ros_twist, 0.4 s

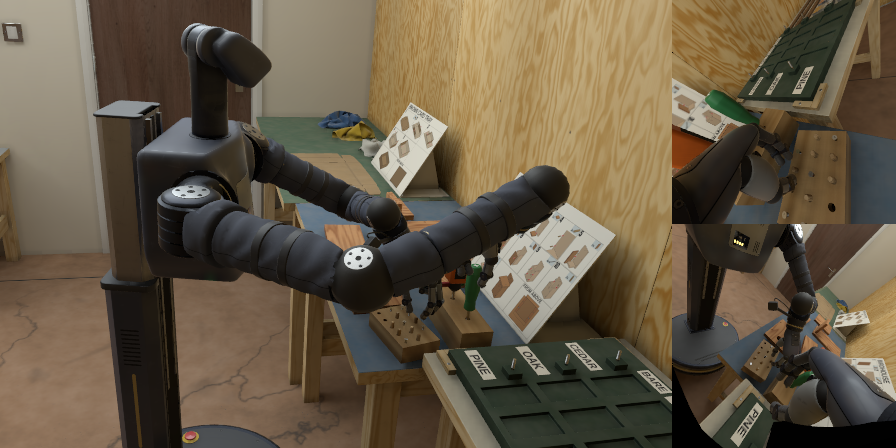R 562 -186 252, 0 0 -100, -46 89 0, 30, tips 15 25 124, 24 70 125, 7 69 125, -10 40 66, -21 39 60. L 497 -15 70, 0 0 -100, -91 41 0, 19, tips 15 -30 124, 24 -64 126, 6 -64 125, -10 -40 66, -21 -39 60. Base. Camera 326 -1113 723, -1 92 -39, 100 4 6

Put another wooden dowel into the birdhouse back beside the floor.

right_twist: {linear: {x: 0.000, y: 0.000, z: 0.000}, angular: {x: 0.00, y: 0.00, z: 0.00}}
right_gripper: {position: 0.030}
right_thumb: {thumb_x: 0.000, thumb_y: 0.000, thumb_z: 0.000}
right_index: {index_x: 0.000, index_y: 0.000, index_z: 0.000}
right_middle: {middle_x: 0.000, middle_y: 0.000, middle_z: 0.000}
right_ring: {ring_x: 0.000, ring_y: 0.000, ring_z: 0.000}
right_little: {little_x: 0.000, little_y: 0.000, little_z: 0.000}
left_twist: {linear: {x: 0.000, y: -0.001, z: -0.035}, angular: {x: 0.00, y: 0.00, z: 0.00}}
left_gripper: {position: 0.019}
left_thumb: {thumb_x: 0.000, thumb_y: 0.000, thumb_z: 0.000}
left_index: {index_x: 0.000, index_y: 0.000, index_z: 0.000}
left_middle: {middle_x: 0.000, middle_y: 0.000, middle_z: 0.000}
left_ring: {ring_x: 0.000, ring_y: 0.000, ring_z: 0.000}
left_little: {little_x: 0.000, little_y: 0.000, little_z: 0.000}
cmd_vel: {linear: {x: 0.000, y: 0.000}, angular: {z: 0.000}}
